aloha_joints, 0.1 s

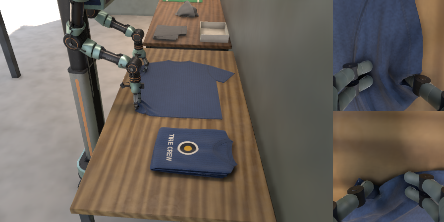R joints -25 -11 97 -10 -72 -101, 258 -181 18, 1 0 -100, -16 99 0, 42, tips 0 -30 145, 12 29 146, -12 30 146. L joints -38 -1 105 -1 -67 -4, 177 232 18, 0 0 -100, -100 7 0, 43, tips 0 31 145, 12 -30 146, -12 -29 146. Torso joints 945. Base. Camera 628 -1482 924, -13 81 -58, 99 16 0
[-0.657, -0.024, 1.828, -0.024, -1.168, -0.074, 0.34, 0.000, 0.031, 0.145, 0.012, -0.030, 0.146, -0.012, -0.029, 0.146, -0.433, -0.185, 1.697, -0.179, -1.254, -1.754, 0.34, 0.000, -0.030, 0.145, 0.012, 0.029, 0.146, -0.012, 0.030, 0.146, 0.945, 0.000, 0.000, 0.000]

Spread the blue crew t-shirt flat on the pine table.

[-0.654, -0.023, 1.820, -0.023, -1.165, -0.073, 0.30, 0.000, 0.025, 0.144, 0.012, -0.026, 0.146, -0.012, -0.026, 0.146, -0.432, -0.187, 1.688, -0.185, -1.251, -1.753, 0.36, 0.000, -0.028, 0.145, 0.012, 0.031, 0.147, -0.012, 0.033, 0.147, 0.945, 0.000, 0.000, 0.000]
